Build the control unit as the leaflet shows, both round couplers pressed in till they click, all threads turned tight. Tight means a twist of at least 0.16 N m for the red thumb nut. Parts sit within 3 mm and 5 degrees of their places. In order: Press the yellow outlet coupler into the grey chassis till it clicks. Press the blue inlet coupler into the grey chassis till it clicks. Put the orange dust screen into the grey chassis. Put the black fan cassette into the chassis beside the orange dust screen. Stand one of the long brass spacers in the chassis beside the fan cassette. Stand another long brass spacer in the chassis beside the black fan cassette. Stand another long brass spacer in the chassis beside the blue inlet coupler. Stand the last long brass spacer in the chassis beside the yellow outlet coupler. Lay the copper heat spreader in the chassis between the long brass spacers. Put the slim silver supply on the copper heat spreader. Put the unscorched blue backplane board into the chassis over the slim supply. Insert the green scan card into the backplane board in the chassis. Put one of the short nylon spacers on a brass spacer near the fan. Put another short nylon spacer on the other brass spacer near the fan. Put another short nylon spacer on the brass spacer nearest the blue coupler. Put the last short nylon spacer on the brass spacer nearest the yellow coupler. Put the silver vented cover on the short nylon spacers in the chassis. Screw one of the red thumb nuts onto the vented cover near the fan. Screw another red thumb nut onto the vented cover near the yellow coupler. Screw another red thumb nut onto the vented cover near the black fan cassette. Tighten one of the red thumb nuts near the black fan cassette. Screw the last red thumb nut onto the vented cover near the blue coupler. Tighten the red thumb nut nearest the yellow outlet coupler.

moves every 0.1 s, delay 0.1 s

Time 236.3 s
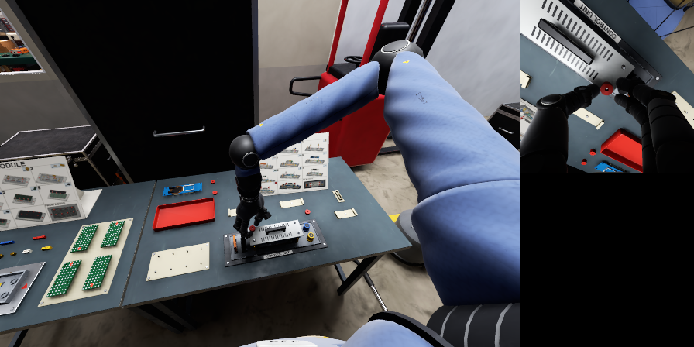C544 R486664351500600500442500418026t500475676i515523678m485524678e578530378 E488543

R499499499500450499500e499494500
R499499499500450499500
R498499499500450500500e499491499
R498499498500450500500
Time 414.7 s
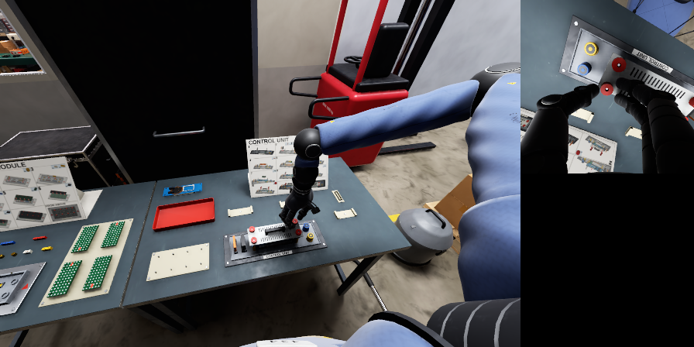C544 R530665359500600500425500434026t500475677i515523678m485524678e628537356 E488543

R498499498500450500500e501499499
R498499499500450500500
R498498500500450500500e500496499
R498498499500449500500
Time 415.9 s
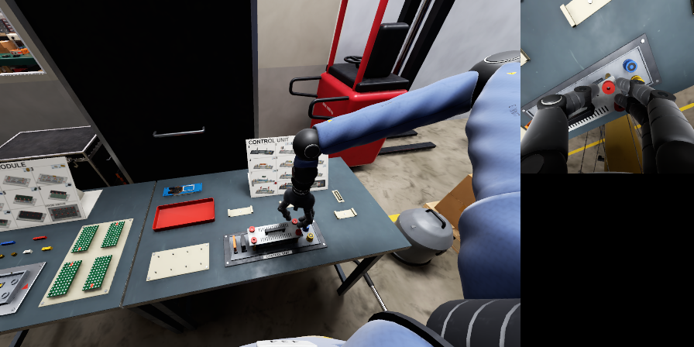C544 R529665359500600501595500469026t500475677i515523678m485524678e626533357 E488543

R500499498500451500500
R500502498500452500500e502500498
R499503498500452500500t500505500i500495500m500495500
R499503498500451500500
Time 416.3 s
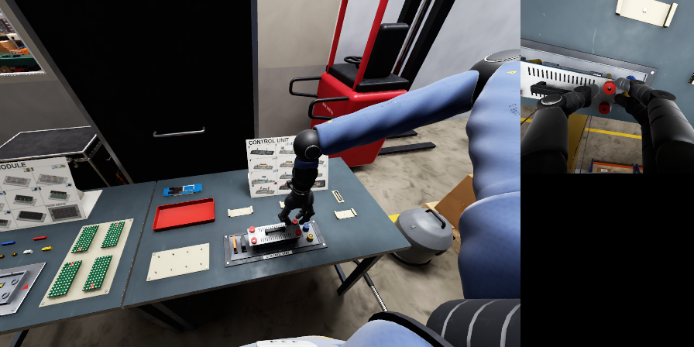C544 R529666359500600501588500547026t500475677i515523678m485524678e625531357 E488543

R499503498500452499500t500506500i500495500m500495500e499499501
R500502498500453499500t500505500i500494500m500495500
R500499498500455500500t500505500i500494500m500499500
R499499498500480500500t500503500i500499500m500501500e504500498
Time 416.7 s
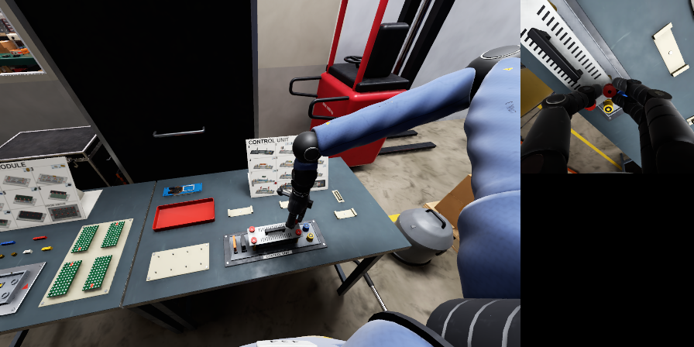C544 R529667358500600501546499589014t500482677i515518678m485518678e624531358 E488543

R499499499500516500500t500504498i500496498m500496499
R498499499500540500500t500508496i500493496m500492497e502504499
R498499499500549500500t500513494i500490496m500488496
R498499499500550500500i500490496e506505498
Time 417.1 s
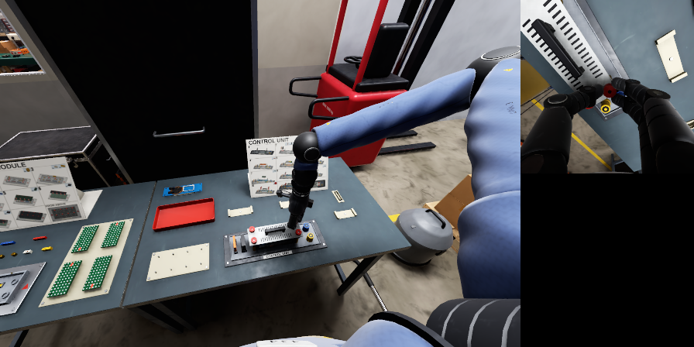C544 R529668358500600500559500580011t500484676i515516678m485518678e624532358 E488543

R499498499500551500500m500489496
R499498499501551500500e505505498
R499499499501550500500
R499498499500550500500e504505498
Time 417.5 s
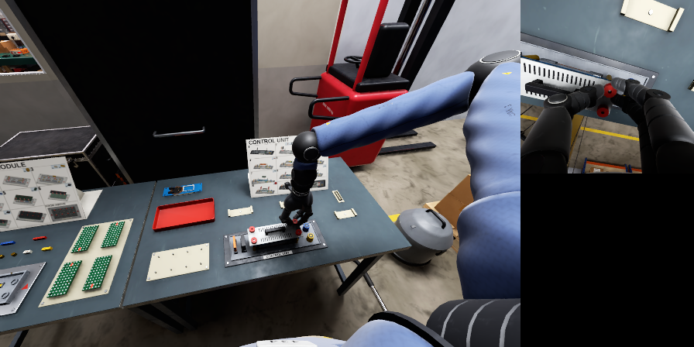C544 R529668359500600501598500519010t500484676i515516678m485517678e625534358 E488543

R500498499500550500500
R500498498500551500500e506505497
R500498498500551500500
R500498498500550500500e505506497
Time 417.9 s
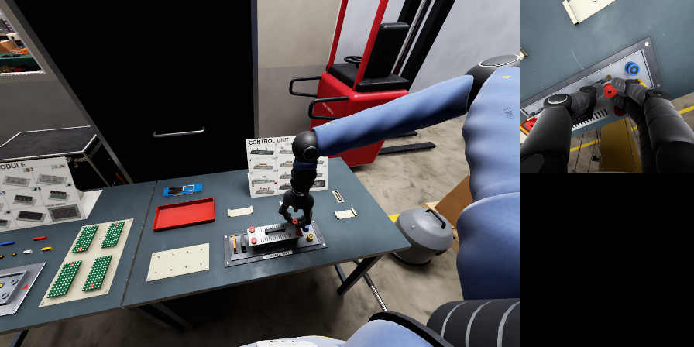C544 R529668359500600500586500449010t500484676i515516678m485516677e626536357 E488543

R500498498501551500500
R500498497501551500500e506504497
R500498497500551501500
R499499497500550501500e507504496
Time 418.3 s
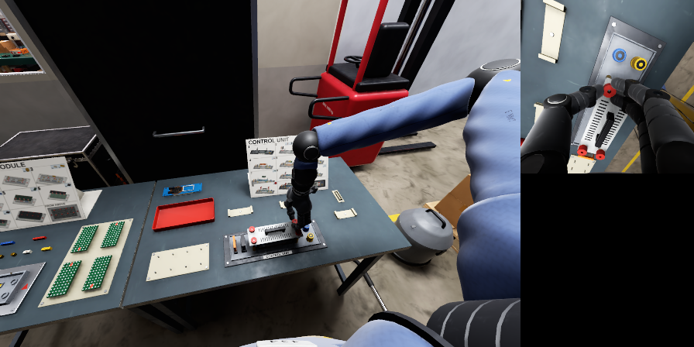C544 R529668360500600501538501407010t500483676i515515677m485516677e626537357 E488543

R499499497500550500500
R499498497500550500500
R499498497500551500500e504505498
R499498497500550500500
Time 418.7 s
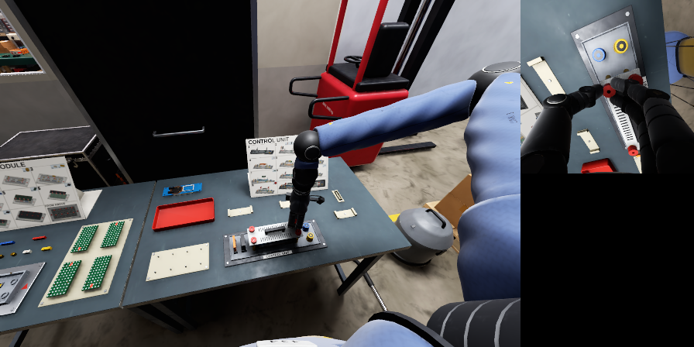C544 R530667360500600501467501406010t500483676i515514677m485515677e628538356 E488543

R498499497500550501500e504505497
R498499497500550501500
R498498497500548501500t500514494i500493497m500492497
R498498497500548500500e505503498
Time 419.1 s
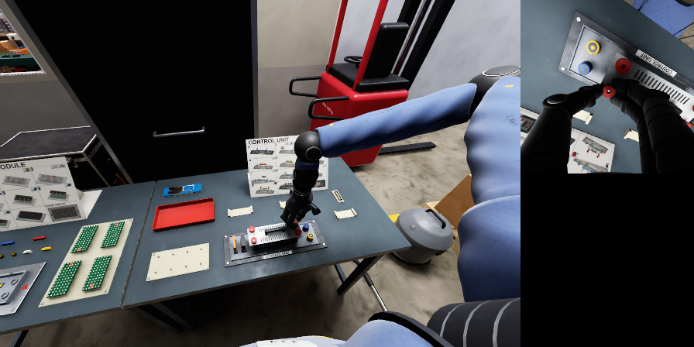C544 R530668359500600501408500460010t500482676i515514677m485515677e629541356 E488543

R498498497500548500500
R498498497500548500500
R498498497500548501500e505506496
R498499497500549501500
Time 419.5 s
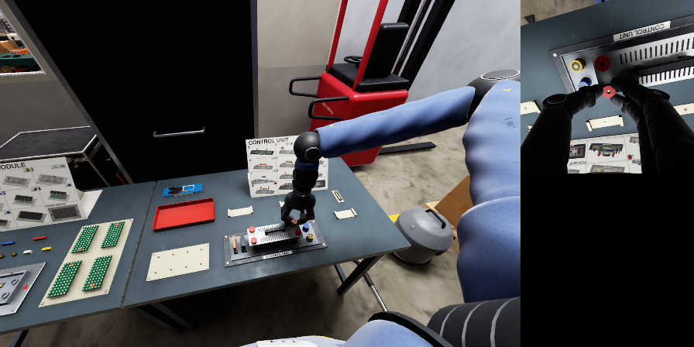C544 R530668359501600501402500520010t500483676i515514677m485516677e629542356 E488543

R498498497500549501500e503503497
R497498497500549500500
R497499498500548500500
R497499498500547500500e504505498
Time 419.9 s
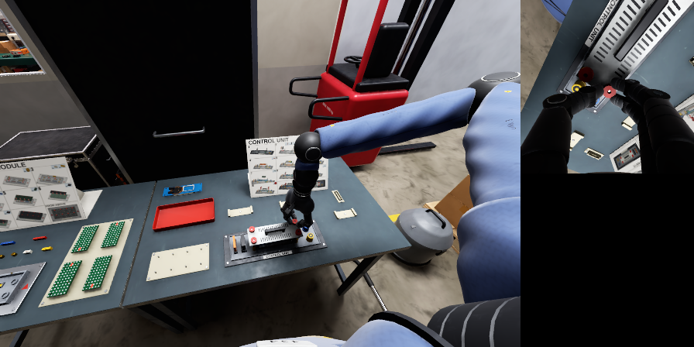C544 R530668358500600500438500579010t500483676i515515677m485516677e629543356 E488543

R498498498501536501500
R498498498501518500500
R499498498500504500500
hold
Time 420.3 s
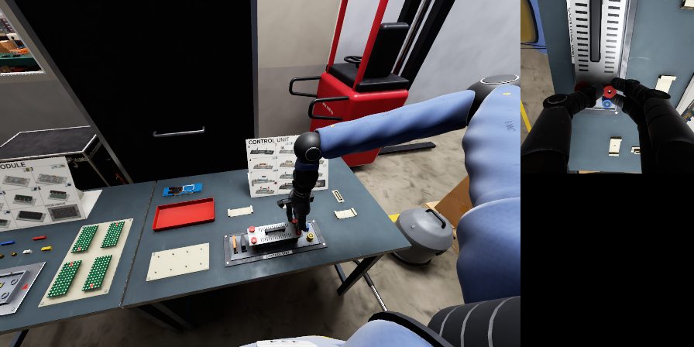C544 R530668358500600501483499599010t500484676i515515677m485517677e630544356 E488543

hold
R498498499t500506498i500496499m500495499
R498498499500499500500t500499500i500499500m500499500
R498497500500490500500t500499500i500501500m500501500
R498495500500474500500t500498500i500503500m500503500e502497498
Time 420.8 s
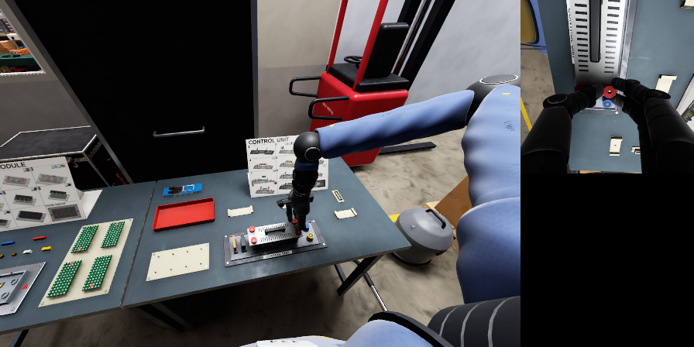C544 R530668358500600501482499598012t500482676i515516678m485517678e629544356 E488543

R499494499500460500500t500497500i500504500m500504500e504493497
R499493499500453500500t500495500i500505500m500505500e504492497
R500494499500451500500t500495500i500504500m500504500e502496497
R500496500500451499500i500503500m500502500e504498498
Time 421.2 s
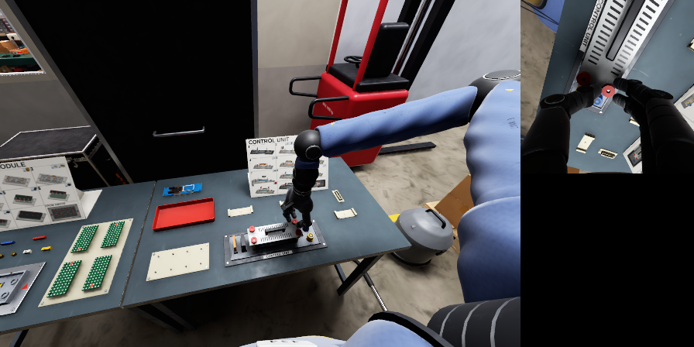C544 R530666358500600501438499578020t500479677i515520678m485521678e630541356 E488543

R500498500500451499500e501498499
R499498500500451500500
R499498500500451500500i500501500e502498498
R500499499500452500500
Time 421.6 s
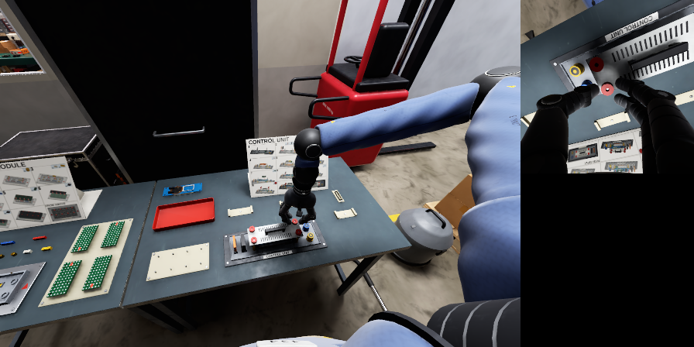C544 R530665359500600501402500518026t500475677i515523678m485523678e629540356 E488543

R499499499500452499500e500497500
R499499499500451499500
R498498500500452500500e500496499
R499499500500452500500
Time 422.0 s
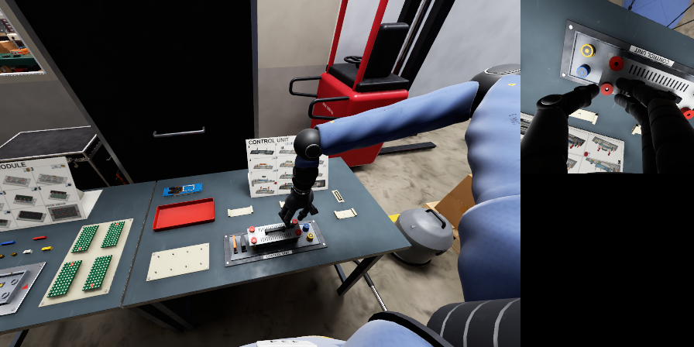C544 R530665359500600500413500450026t500475677i515523678m485523678e629539356 E488543

R499499499500452500500
R498499499500451500500e501498499
R498498499501450500500
R498498499501450500500
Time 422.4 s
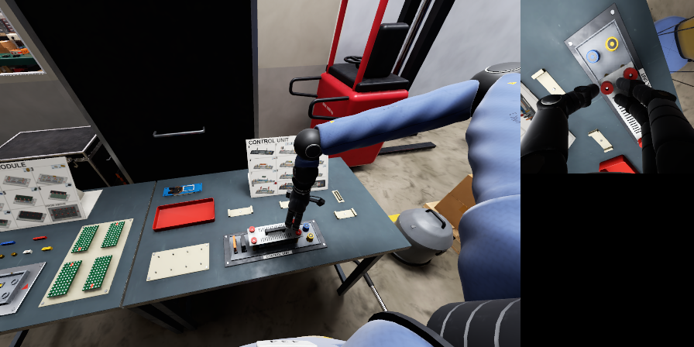C544 R529665359500600500466500406026t500475677i515523678m485523678e628537356 E488543

R498499498500450499500e501498500
R498499499500449499500
R498499499500450499500e501496500
R499498498500450500500
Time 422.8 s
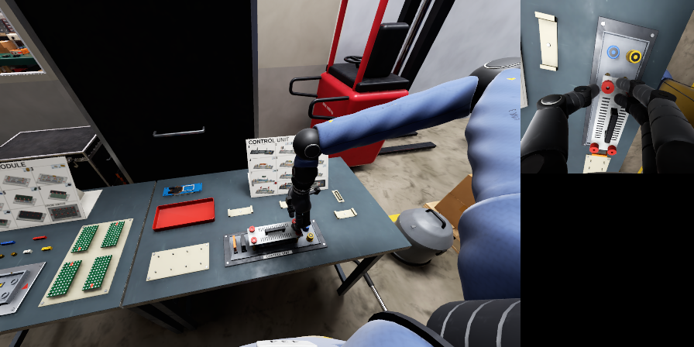C544 R529665359500600501539500408026t500475677i515523678m485523678e627536357 E488543

R499498498500449500500e500495499
R499498498500450500500
R498499498500450500500
R499500498500450500500e502498498
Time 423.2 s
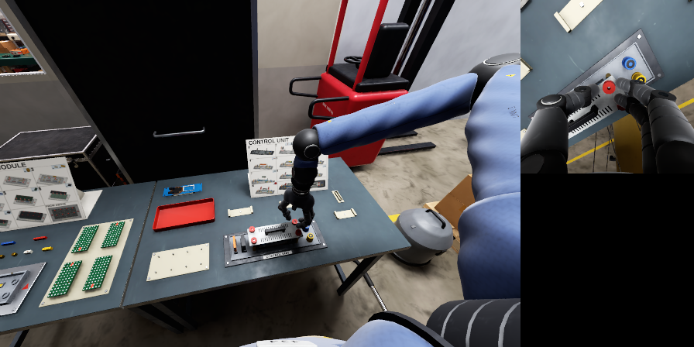C544 R529666359500600501591500457026t500475677i515523678m485523678e626534357 E488543

R499499498500449500500
R499499498500450500500
R499501498500452500500e501499499
R500503498500452499500t500505500i500496500m500495500
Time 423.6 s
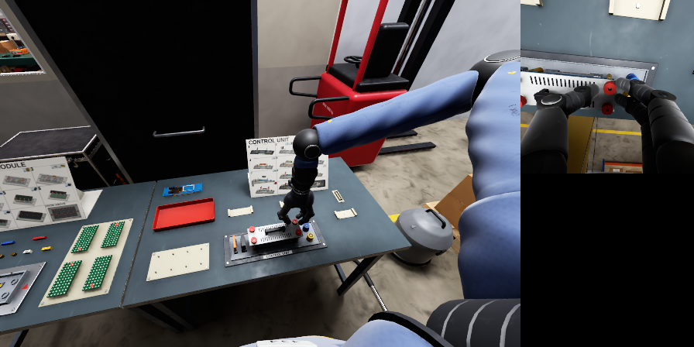C544 R529665359500600500596500529026t500475677i515523678m485523678e626533357 E488543

R500503498500452499500
R499503498500452500500t500505500i500496500m500495500e502500499
R499501498500453500500t500505500i500495500m500495500
R500499498500460500500t500505500m500500499
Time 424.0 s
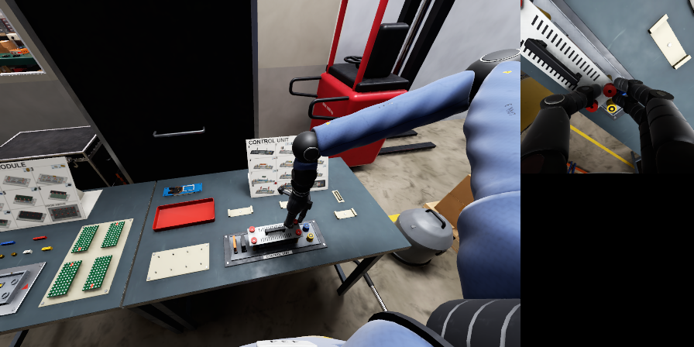C544 R529668358500600500555500583018t500480677i515520678m485519678e624532358 E488543

R499499498500491500500t500505500i500495500m500501500
R498499499500525500500t500502499i500499499m500497499e505503498
R498499500500544500500t500507497i500495498m500491498
R498499500500549500500t500511495i500492497m500486496e505504498
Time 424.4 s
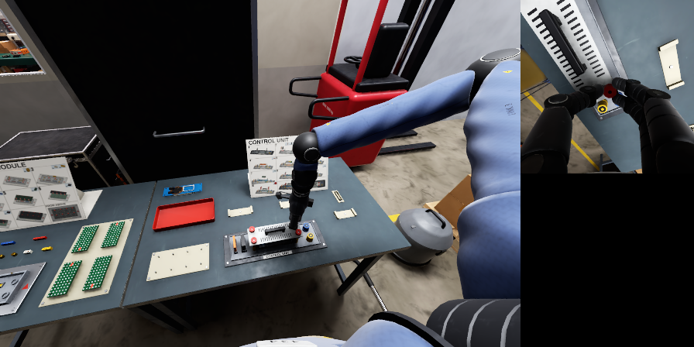C544 R529668358500600500541500591013t500483677i515517678m485520678e624532358 E488543

R498499499500551500500t500513495i500491497
R498499499501551500500t500513495m500487496e503505499
R499499499501551500500
R499498499500550500500e507506497
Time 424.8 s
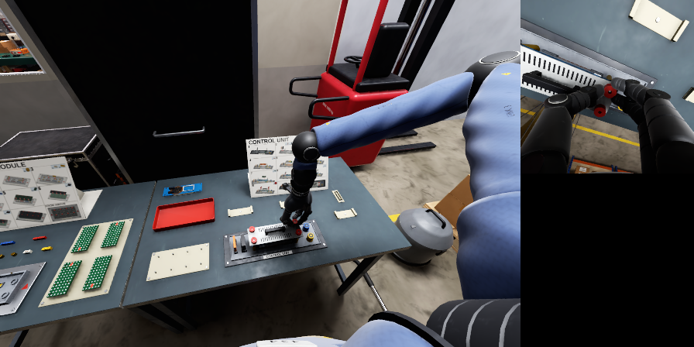C544 R529668359500600500591500540010t500484676i515516677m485518678e624533358 E488543

R499499499500550501500
R499499498500550500500e504505498
R499498498500551500500
R499499498500551500500e504504498
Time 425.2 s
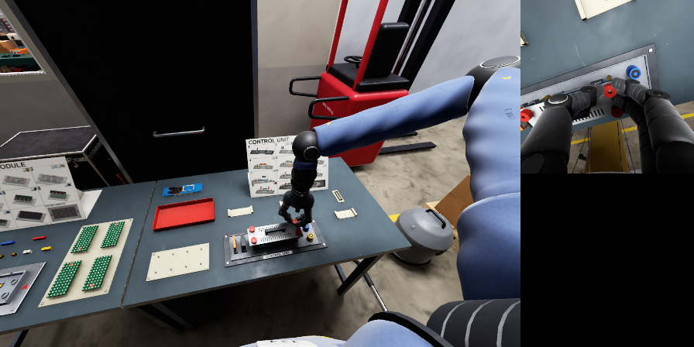C544 R529668359500600501595500470010t500484676i515516678m485517678e625535357 E488543

R499499497500551500500
R499499497500550500500
R499499497500550501500e506505496
R499499497501550501500
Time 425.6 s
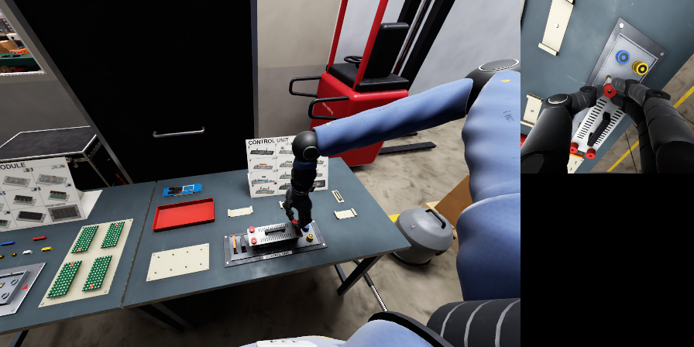C544 R529668360500600500550500414010t500484677i515515678m485516678e626537357 E488543

R499499497500551500500
R498499497500551500500e504507498
R498499497500551500500
R498499497500550500500e506506497
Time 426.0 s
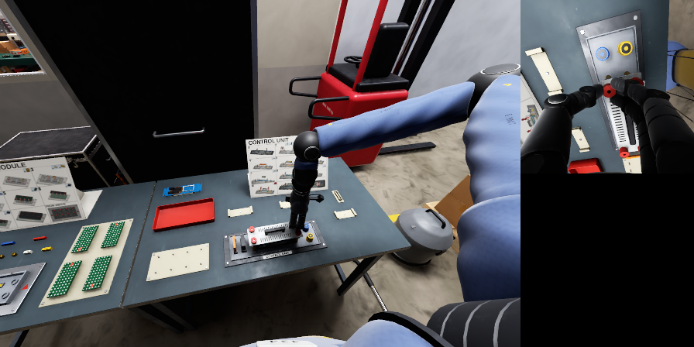C544 R530668360500600501479501402010t500483677i515515677m485516678e627539357 E488543

R498499497500550501500
R498499497500549501500e504504497
R498499497500549500500t500514494i500494498m500491497
R497499497500549500500
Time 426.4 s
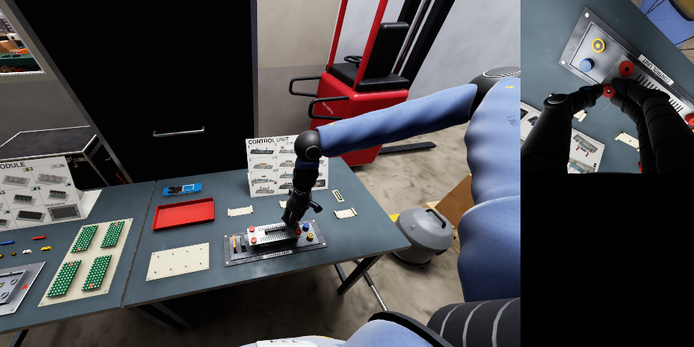C544 R530668359500600501420501440010t500483677i515514677m485515678e629540356 E488543

R497499497500548501500e506506496
R498499497500548501500
R498499497500548500500
R497499497500549500500e504506498
